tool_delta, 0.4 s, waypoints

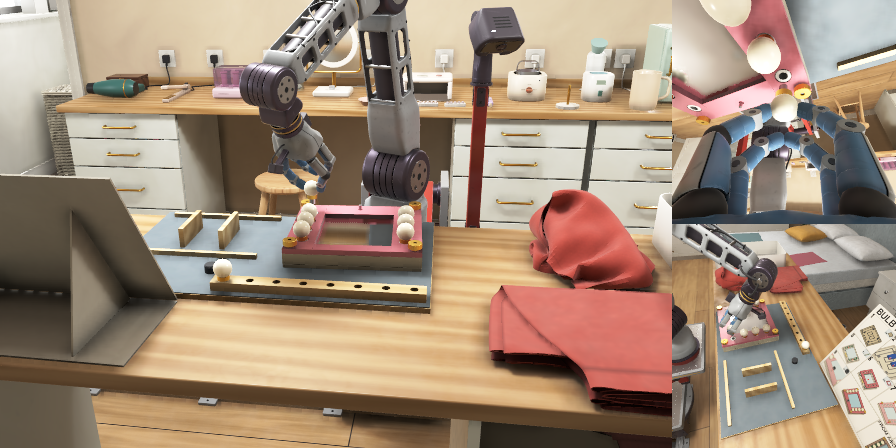R -51 393 1239, 27 82 50, -87 -1 49, 24, tips 18 -19 147, 18 21 147, -18 6 143, -18 -6 142. Base. Camera 1314, -1 37 93, 100 2 0

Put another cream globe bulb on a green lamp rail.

R506500509500500500485t500514495i500480493m500494497r500505498 B500500500
